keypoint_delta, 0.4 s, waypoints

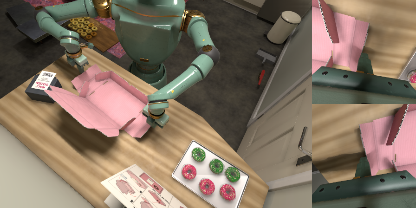R -338 808 690, -1 100 1, 78 1 -62, 0. L 59 810 380, 0 100 -1, 79 -1 -61, 0. Base. Camera 873, 7 85 52, 100 -8 0

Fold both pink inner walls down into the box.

R506496496501500498501500498 L494496504497501501497500501 B500500500
